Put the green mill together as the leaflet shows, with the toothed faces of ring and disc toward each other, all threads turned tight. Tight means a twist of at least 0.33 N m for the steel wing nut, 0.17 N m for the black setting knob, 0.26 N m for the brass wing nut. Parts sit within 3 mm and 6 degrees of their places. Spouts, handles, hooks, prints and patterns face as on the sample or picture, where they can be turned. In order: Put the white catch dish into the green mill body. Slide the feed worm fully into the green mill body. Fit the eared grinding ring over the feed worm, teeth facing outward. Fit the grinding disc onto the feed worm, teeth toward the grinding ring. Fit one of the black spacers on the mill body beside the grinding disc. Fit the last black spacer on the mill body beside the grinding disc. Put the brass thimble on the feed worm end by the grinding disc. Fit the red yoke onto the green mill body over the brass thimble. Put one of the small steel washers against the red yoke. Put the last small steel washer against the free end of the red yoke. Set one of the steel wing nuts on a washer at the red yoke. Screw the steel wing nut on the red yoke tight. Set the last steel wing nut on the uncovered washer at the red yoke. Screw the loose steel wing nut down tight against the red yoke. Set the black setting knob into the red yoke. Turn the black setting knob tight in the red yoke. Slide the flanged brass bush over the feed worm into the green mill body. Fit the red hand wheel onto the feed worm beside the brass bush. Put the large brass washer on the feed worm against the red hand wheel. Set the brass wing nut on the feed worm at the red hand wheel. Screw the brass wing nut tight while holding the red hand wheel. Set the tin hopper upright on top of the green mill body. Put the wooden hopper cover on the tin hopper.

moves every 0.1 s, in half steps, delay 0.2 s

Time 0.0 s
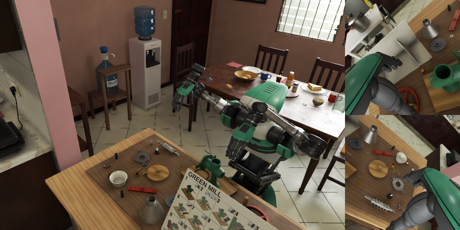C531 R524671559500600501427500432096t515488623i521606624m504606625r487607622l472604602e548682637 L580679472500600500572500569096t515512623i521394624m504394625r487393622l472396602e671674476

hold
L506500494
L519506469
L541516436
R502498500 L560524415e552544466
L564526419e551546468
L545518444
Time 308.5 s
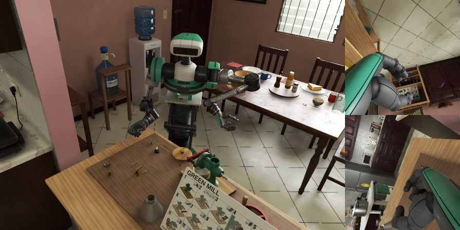C531 R447709548507489401407536490019t517523606i517570607m506544574r490540566l478539559e453737674 L600711578593501464506401514031t515476624i523431625m506430625r490460566l478461560e630656620

B483466469
B487475476
B493487486
B497492492
B497487488
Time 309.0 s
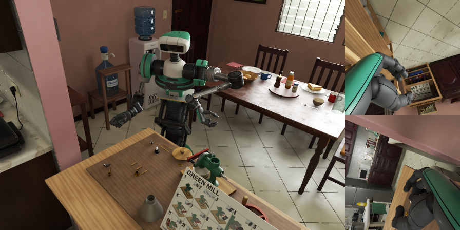C531 R421708566499488401407537497019t517523606i517570607m506544574r490540566l478539559e438737692 L576710583590500457506401514031t515476624i523431625m506430625r490460566l478461560e609656621

R500500498 B492475478
B488465469
B486460465
B487461466
B490469472
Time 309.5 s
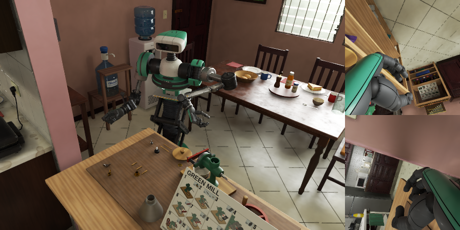C531 R400708581490488401407537505019t517523606i517570607m506544574r490540566l478539559e426737705 L555710586586500449508401513031t515476624i523431625m506430625r490460566l478461560e591656621

B494481483
hold
hold
hold
hold
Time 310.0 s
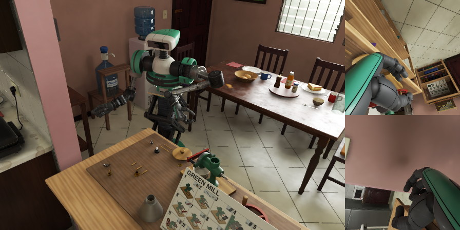C531 R386708593485488402407536510019t517523606i517570607m506544574r490540566l478539559e419737715 L542710589583500445509401513031t515476624i523431625m506430625r490460566l478461560e578656622

hold
hold
hold
hold
L490504494502498508500
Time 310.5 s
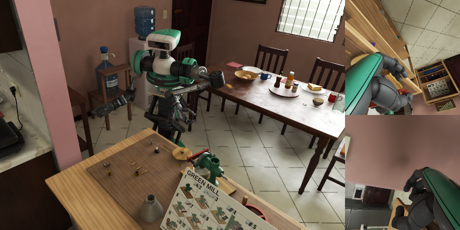C531 R386708593485488402407537510019t517523606i517570607m506544574r490540566l478539559e419737715 L541710589583500445509401513031t515476624i523431625m506430625r490460566l478461560e578656622

L474506491505494518500
L461510488507490528500
L455512486507488532500
L453514484508488536500
L451514484510488536500
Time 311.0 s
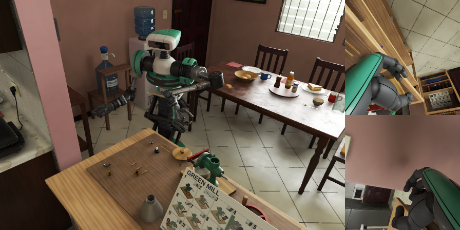C531 R386708593485488402407537510019t517523606i517570607m506544574r490540566l478539559e419737715 L533713586585520451527404509031t515476624i523431625m506430625r490460566l478461560e576656621

L451514482510488536500
L451514482508488536500
L453514482508488536500
L455514484508490536500
L455514484510490536500e502504500
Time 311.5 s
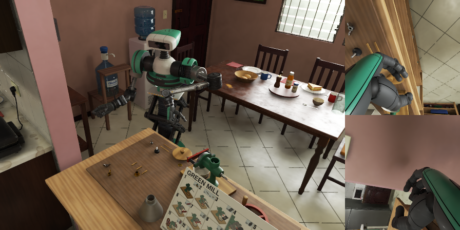C531 R386708593485488402407537510019t517523606i517570607m506544574r490540566l478539559e419737715 L522718582580547462553415507031t515476624i523431625m506430625r490460566l478461560e574658619

L455514482510488536500e498504498
L453514482508488536500e498508498
L455516484508488536500e502512500
L455516484508488536500
L457518484510488536500
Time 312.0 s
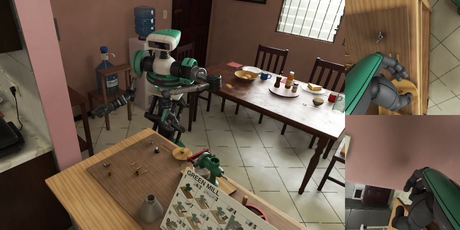C531 R386708593485488402407537510019t517523606i517570607m506544574r490540566l478539559e419737715 L508723578562574476578438509031t515476624i523431625m506430625r490460566l478461560e573660619

L457516482510488536500
L455516482508488538500
L455518484508488538500
L457518484508488536500
L457518484508488536500
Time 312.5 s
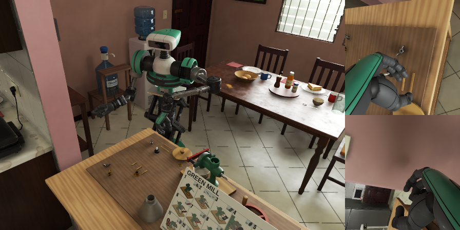C531 R386708593485488402407537510019t517523606i517570607m506544574r490540566l478539559e419737715 L495729574537592488592464514031t515476624i523431625m506430625r490460566l478461560e574665618

L457518484510488536500
L457518484510488536500
L457518484508488536500e500518500
L463516486505490530500
L473512489505492524500
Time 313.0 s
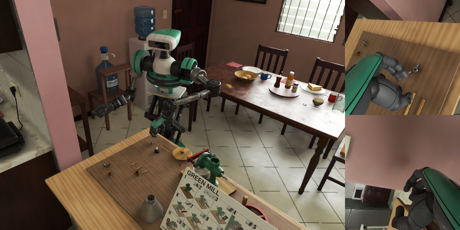C531 R386708593485488402407537510019t517523606i517570607m506544574r490540566l478539559e419737715 L483734570508600498597493523031t515476624i523431625m506430625r490460566l478461560e573670618

L486506495
L496502500500498506500
L498500502
hold
L500500500
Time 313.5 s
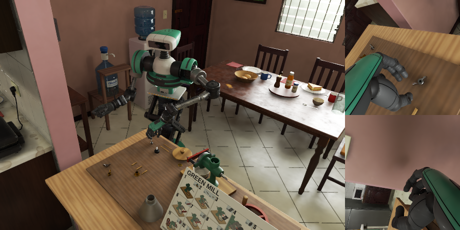C531 R386708593485488402407536510019t517523606i517570607m506544574r490540566l478539559e419737715 L480735569500600500597500526031t515476624i523431625m506430625r490460566l478461560e573673618

hold
L496508502
L488524509
L483544515500502498500
L479560517
L481560515500502500500
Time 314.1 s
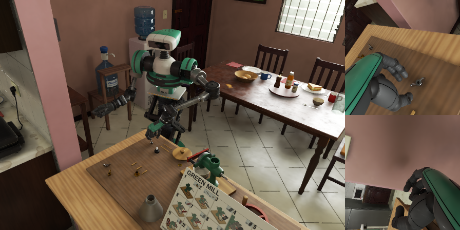C531 R386708593485488402407536510019t517523606i517570607m506544574r490540566l478539559e419737715 L478742571500600500597500525031t515476624i523431625m506430625r490460566l478461560e571674618

L488548509500502500500
L496528502
L500512500
Lt500499500i500499500
hold
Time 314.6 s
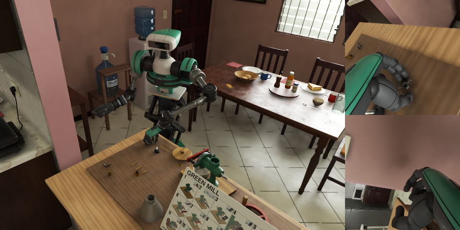C531 R386708593485488402407536510019t517523606i517570607m506544574r490540566l478539559e419737715 L475750572500600500597500524031t515477624i523431625m506430625r490460566l478461560e568678617

hold
Lt500499500
L502504502i501499501
L500498502
L500496502t500499500
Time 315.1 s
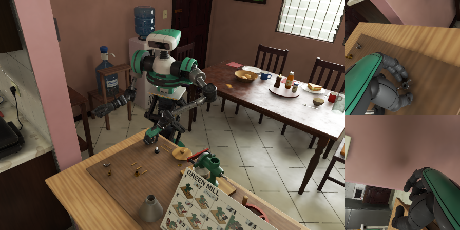C531 R386708593485488402407536510019t517523606i517570607m506544574r490540566l478539559e419737715 L475750572501600500597499524031t515476624i523431625m506430625r490460566l478461560e568678617

Li501499500
hold
Li499500500
Li499500500
hold
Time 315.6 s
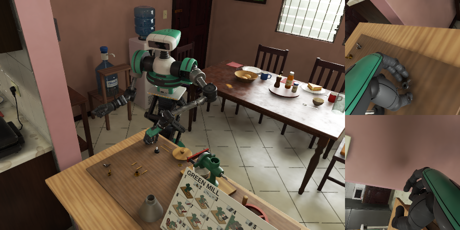C531 R386708593485488402407536510019t517523606i517570607m506544574r490540566l478539559e419737715 L475749573500600500597500524030t515476624i524430626m506430625r490460566l478461560e569678617

Lt500495500i500506500m500504500
hold
Li500506500m500504500
Lt500496500i500507499m500504500
Lt500496500m500504500
Lt500496500i500506500m500504500
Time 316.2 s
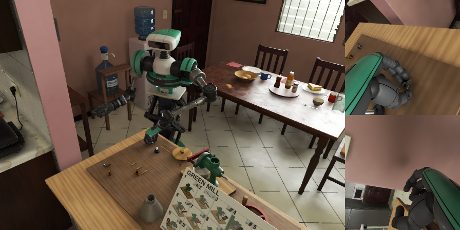C531 R386708593485488402407536510019t517523606i517570607m506544574r490540566l478539559e419737715 L475749573500600500597500524017t515470624i524439625m506436625r490460566l478461560e569678617

Lt500496500i500504500m500504500
Lt500501500m500504500
Lt500501500i500499500m500505500
Lm500505500
Lm500505500
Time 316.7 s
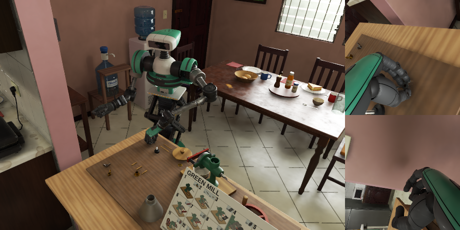C531 R386708593485488402407536510019t517523606i517570607m506544574r490540566l478539559e419737715 L475749573500600500597500524012t515469625i524443626m506442625r490460566l478461560e569678617

Lt500494498i499503499m500500499
Lt500490498i499505499m500500499r500500497l501500498
hold
Lm500503498r500500497l501500497
Lt501493498i499504499m500505498r500500497
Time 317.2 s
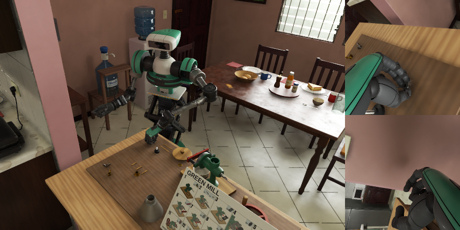C531 R386708593485488402407536510019t517523606i517570607m506544574r490540566l478539559e419737715 L476749573500600500597500524009t514467624i524443626m506442625r490460564l479461558e569678617

Lr500500497l500500498
Lr500500497l500500498
Lm500504498r500500497l500500498
L500494500
L500486500t502492498r500499498l500499498
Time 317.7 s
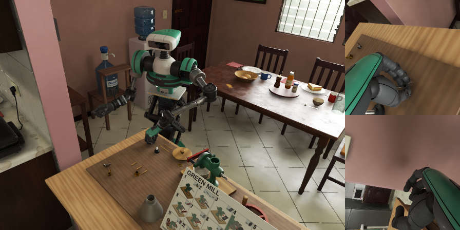C531 R386708593485488402407536510019t517523606i517570607m506544574r490540566l478539559e419737715 L475749572500600500597500524009t514467624i523443626m506442625r490460560l479461555e569678617

L500480500e504484500
L500478502
L500474502r499499499l500499498
L502470500
L502464500
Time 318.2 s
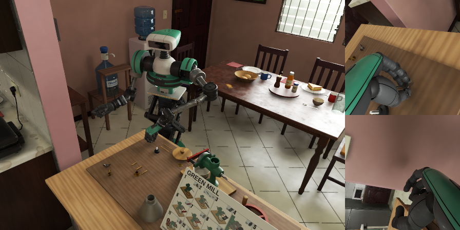C531 R386708593485488402407536510019t517523606i517570607m506544574r490540566l478539559e419737715 L475744573500600500597500524009t515467624i523443626m506443625r490459558l479459552e569676617

L500460500r500499499
L500466502
L500482500
L500494500
hold
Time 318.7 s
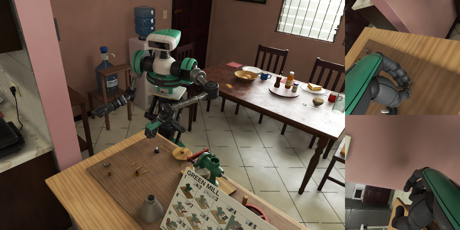C531 R386708593485488402407536510019t517523606i517570607m506544574r490540566l478539559e419737715 L476737573500600500597500524009t515467624i523443626m506443625r490458557l478459551e571673617

hold
L514496493494500494500
L529492485485502487500
L543488476479504481500
L553486472475504477500
L557486467473504473500
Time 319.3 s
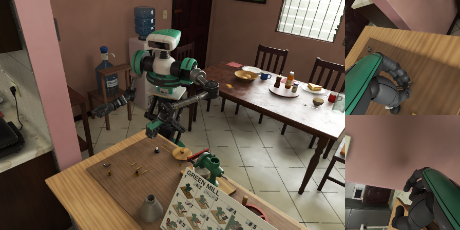C531 R386708593485488402407536510019t517523606i517570607m506544574r490540566l478539559e419737715 L480736570506600493597495523009t515467624i523443626m506443625r490458557l478459551e572671618

L559486467473504473500e518476509
L559486467473504473500t501491497i500505498
L559486469471504473500t501492498i500504498
L559488469471504473500t501493498
L557486467471504473500t501492498
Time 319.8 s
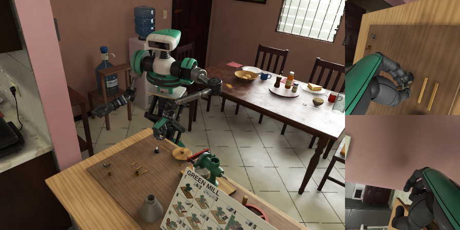C531 R386708593485488402407536510019t517523606i517570607m506544574r490540566l478539559e419737715 L497731560530590467595477523008t515467624i524444625m506442625r490458557l478459551e577667620

L559486467473504473500t501493498
L559488467473504473500
L559488467471506473500
L559488467471506473500
L561488467473504473500e519496513
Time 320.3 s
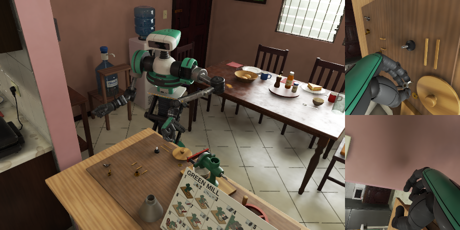C531 R386708593485488402407536510019t517523606i517570607m506544574r490540566l478539559e419737715 L513727551547569445588462527009t515467624i524444625m506443625r490458557l478459551e582666623

L559488467473504473500e519496513
L560490465471504473500e515500511
L561492467471504473500
L561490467471504473500
L561490467473504473500
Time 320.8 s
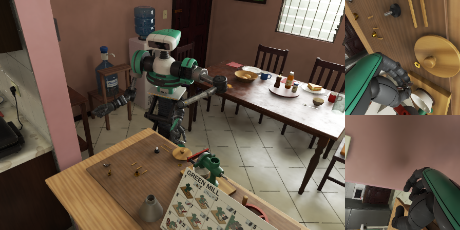C531 R386708593485488402407536510019t517523606i517570607m506544574r490540566l478539559e419737715 L529723541558540429579450535009t515467624i524444625m506443625r490458557l478459551e587666627

L560490465473504473500
L558490465473504475500
L551492472475504479500
L539494478481504483500
L523496487490502490500
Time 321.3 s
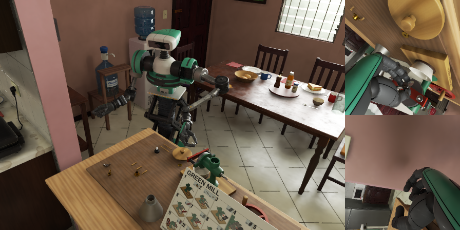C531 R386708593485488402407536510019t517523606i517570607m506544574r490540566l478539559e419737715 L544720533560509421568443545009t515467624i524444625m506443625r490458557l478459551e591669630

hold
hold
hold
Lt502492498
hold
L504500494
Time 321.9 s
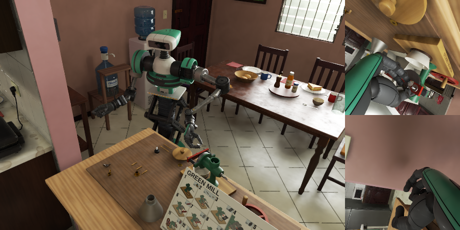C531 R386708593485488402407536510019t517523606i517570607m506544574r490540566l478539559e419737715 L547719531560503420566442547009t515467624i524444625m506443625r490458557l478459551e591669631

L507502488
L509502486
L509502486
hold
L502500496
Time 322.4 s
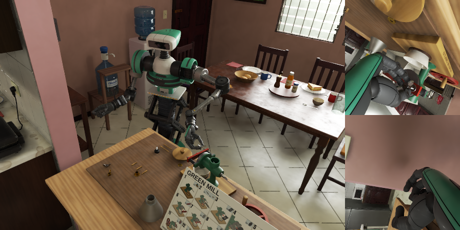C531 R386708593485488402407536510019t517523606i517570607m506544574r490540566l478539559e419737715 L549720528560503420566442547009t515467624i524444625m506443625r490458557l478459551e591670630

hold
hold
L504500496
L508498492500498500500
L510498490
L506498492
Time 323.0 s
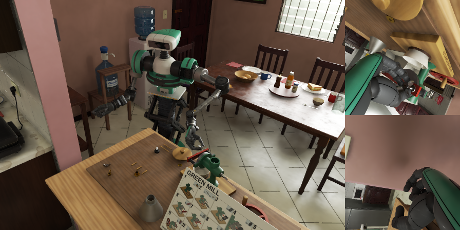C531 R386708593485488402407536510019t517523606i517570607m506544574r490540566l478539559e419737715 L550720527560503420566442548009t515467624i524444625m506443625r490458557l478459551e590670630

L504500494
L504500494
hold
hold
hold
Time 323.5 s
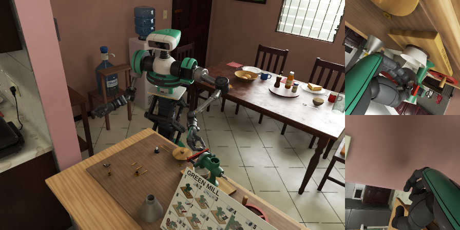C531 R386708593485488402407536510019t517523606i517570607m506544574r490540566l478539559e419737715 L551720525561503421566442548009t515467624i524444625m506443625r490458557l478459551e590670629

L504498496
L508498492
L508500490
L506500492
hold
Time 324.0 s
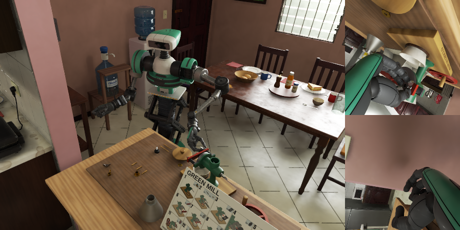C531 R386708593485488402407536510019t517523606i517570607m506544574r490540566l478539559e419737715 L552720523561503421566442548008t515467624i524444625m506443625r490458557l478459551e590670629

hold
Lt501491498i499504499r500499499
Lt501490497i498505499m500504499
L502500498504500498500t501489497
L502500498517500481500i499505498e487484489
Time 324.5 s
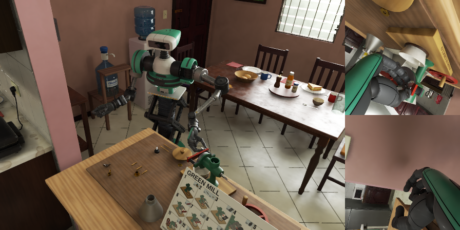C531 R386708593485488402407537510019t517523606i517570607m506544574r490540566l478539559e419737715 L552720523561503420566442548008t516467624i524444625m506443625r490457556l478459551e590670629

L502500498530502461500m499505498
L502500498543502442500
L502500498551502432500
L502500500551502436500
L500500500544502446500t498489497m500503499
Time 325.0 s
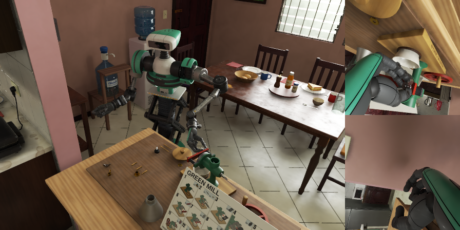C531 R386708593485488402407536510019t517523606i517570607m506544574r490540566l478539559e419737715 L552720523561503421544416531008t517467624i524444625m505444625r490457556l478459551e582665623

L500500500526500467500
hold
hold
L500500502t497490497m501502499l500499500
L498500502t496493498i499504499m501501500
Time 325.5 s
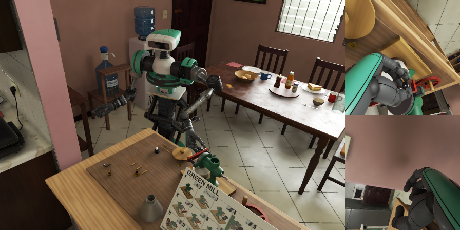C531 R386708593485488402407537510019t517523606i517570607m506544574r490540566l478539559e419737715 L552720523561503421515401508008t518466624i524443625m505444625r490457556l478459551e575663619

L498500502m501501499
Lm500502499
hold
Lt497491497i499505498m500503499
Lt498493498i499504499
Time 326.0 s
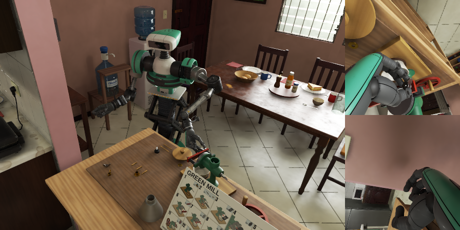C531 R386708593485488402407536510019t517523606i517570607m506544574r490540566l478539559e419737715 L552720523561503421515401508008t516467625i524443626m506443625r490457556l478458551e575663619

Lt499498500i500501500m500501500
Lt500501500i500499500m500499500
Lt500501500i500498500m500498500
Lt500502500i500498500m500497500
Lt499502500i500497500m500497500
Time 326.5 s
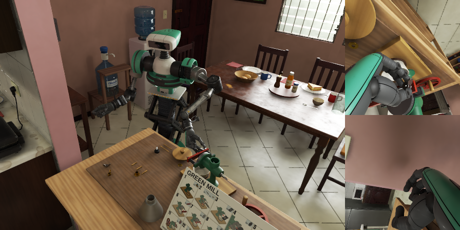C531 R386708593485488402407536510019t517523606i517570607m506544574r490540566l478539559e419737715 L552720523561503421515401507011t517469625i524442626m506442625r490457556l478458551e575663619

Lt499505500i500493500m500494500r500501501l500501501
Lt499509500i500488500m500489500r500500503l501502504
Lt499513499i499484500m500485500r500502506l500501503
Lm500488500r500501503l501502505
Lr500503504l500500503
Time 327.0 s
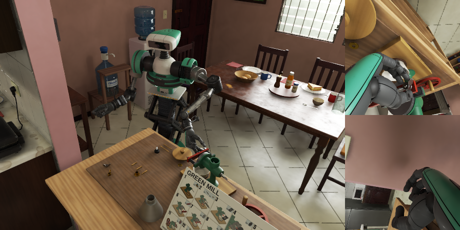C531 R386708593485488402407536510019t517523606i517570607m506544574r490540566l478539559e419737715 L552720523561503421515401507028t516476625i524432626m506432625r490457558l478459553e574663619

Lr500502504l500500503
Ll500500502
hold
Lr500499502
Ll501500501
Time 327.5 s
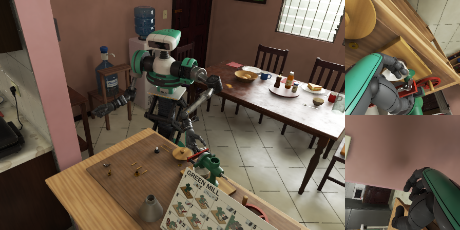C531 R386708593485488402407536510019t517523606i517570607m506544574r490540566l478539559e419737715 L552720523561503421515401507046t515484624i523423626m506423625r490460565l478460558e575663619

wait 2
L493500512l500501501
L485504523
L481522523502502502500e498496500
L483542517504504502500
L490556502504504502500
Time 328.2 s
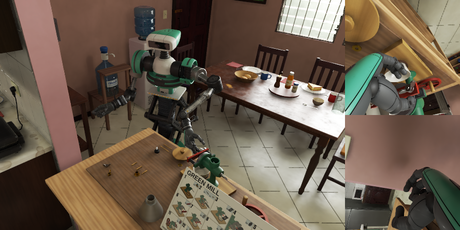C531 R386708593485488402407536510019t517523606i517570607m506544574r490540566l478539559e419737715 L550722527561504421516401507046t515484624i523423626m506423625r490460566l479461560e575663619

L502560490504504504500
L509538480
L515514477
L515498487
L512494499498502502500
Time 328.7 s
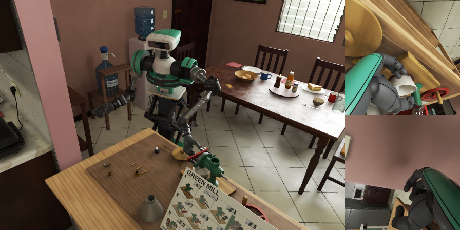C531 R386708593485488402407536510019t517523606i517570607m506544574r490540566l478539559e419737715 L550733524559507419517402504046t515484624i523423626m506423625r490460566l479461560e572667617

L512492509498502504500
L515490511496500504500
L512488509496500504500
L510486508496500504500
L510482506496500504500t501502501
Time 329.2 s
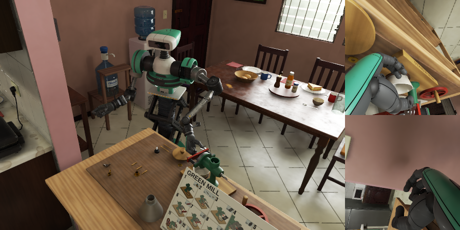C531 R386708593485488402407536510019t517523606i517570607m506544574r490540566l478539559e419737715 L553731525558507419520402506044t514482624i523423626m506423625r490460566l479461560e576666620

L508478504496500504500t501503501
L504476502498500504500
L500476498498500504500t501505501
L496480496496500504500t501505500
L492480494496500504500
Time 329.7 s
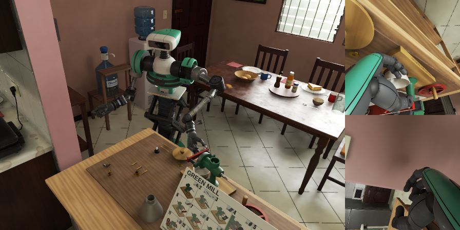C531 R386708593485488402407536510019t517523606i517570607m506544574r490540566l478539559e419737715 L554726526557507418524403508045t516483625i523423626m506423625r490460566l479461560e580665622

L488482493496500504500
L486484491498500504500t498503500
L483490489498500504500
L481492487496500504500t497502500
L481498487496500504500t497501500
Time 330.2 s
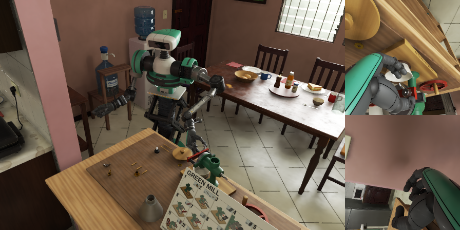C531 R386708593485488402407536510019t517523606i517570607m506544574r490540566l478539559e419737715 L552723524557507418528404511047t517485625i523423626m506423625r490460566l479461560e579664622

L481500487496500504500t496501500
L483506489498500504500t496500500
L484510491498500504500
L486514491498500504500t496498499
L488514493496502504500t496497499
